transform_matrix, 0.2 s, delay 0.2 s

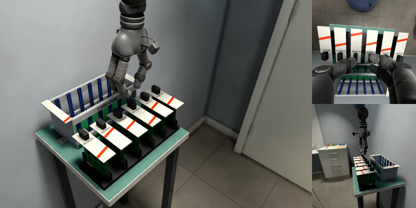R 708 -29 220, 1 6 -100, 5 100 6, 30, tips 0 -30 176, 15 23 178, -15 23 178. Camera 275 429 652, 46 -63 -62, -79 -62 4
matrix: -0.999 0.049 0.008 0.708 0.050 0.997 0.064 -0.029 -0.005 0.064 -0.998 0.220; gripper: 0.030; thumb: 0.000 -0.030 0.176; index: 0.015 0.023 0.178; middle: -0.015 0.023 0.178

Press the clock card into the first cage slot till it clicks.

matrix: -0.998 0.055 0.010 0.726 0.055 0.996 0.064 -0.058 -0.007 0.065 -0.998 0.177; gripper: 0.018; thumb: 0.000 -0.024 0.177; index: 0.015 0.022 0.178; middle: -0.015 0.022 0.178
